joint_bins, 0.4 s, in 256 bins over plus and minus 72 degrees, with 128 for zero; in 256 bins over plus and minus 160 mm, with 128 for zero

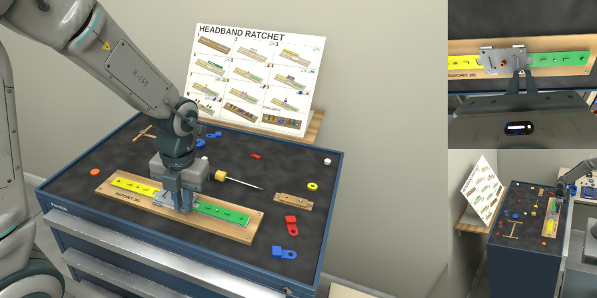R joints 15 7 3 135 0 38 -17, 380 -71 39, 0 0 -100, 9 -100 0, 13. Torso joints 551. Base. Camera -39 -368 538, 74 35 -57, 43 -90 0

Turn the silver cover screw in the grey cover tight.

137 129 136 127 126 128 38 31 128 128 128 128
